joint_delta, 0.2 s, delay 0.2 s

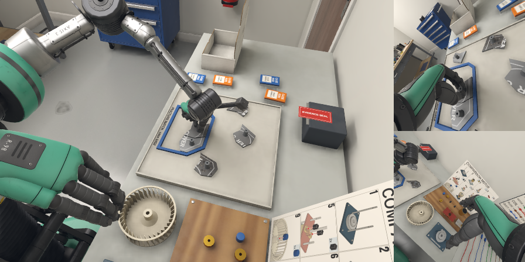R joints 124 33 -70 112 -93 98 -116, 426 -19 316, 0 -1 -100, 97 25 0, 96, tips 15 -12 123, 21 106 124, 4 106 125, -13 107 122, -28 104 102. L joints -45 135 35 91 95 -96 147, 496 403 42, -3 2 -100, 43 -90 -3, 7, tips 15 -34 124, 24 -55 126, 6 -57 125, -10 -41 61, -21 -40 55. Torso joints 201. Base. Camera 631 -144 653, -17 64 -75, 96 27 2

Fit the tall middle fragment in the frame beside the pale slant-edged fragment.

Rt500500500 L494504502496501503502504t500502500i500498500m500498500r500500500l500500500 B500500500
